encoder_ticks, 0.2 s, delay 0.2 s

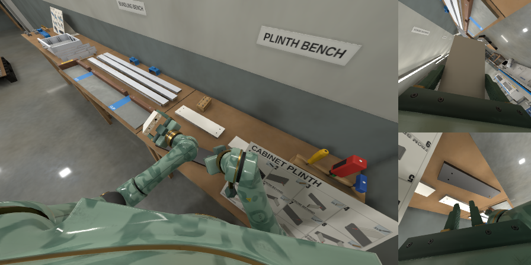R joints 4 -1 -41 131 131 122 145, 342 -7 214, 50 27 -82, -50 86 -2, 22. L joints 14 11 -40 100 62 126 -120, 449 269 248, 53 85 -4, -77 46 -44, 90. Torso joints 462. Base. Head 9 53. Camera 104 12 671, 60 10 -79, 16 -99 0
2091,2037,1576,3538,3534,3437,3703,22,2211,2168,1588,3191,2752,3477,683,90,462,0,0,2048,2151,2647

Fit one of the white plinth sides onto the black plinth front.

2091,2037,1577,3538,3535,3436,3703,22,2284,2083,1730,3160,2993,3547,469,79,462,0,0,2048,2151,2647
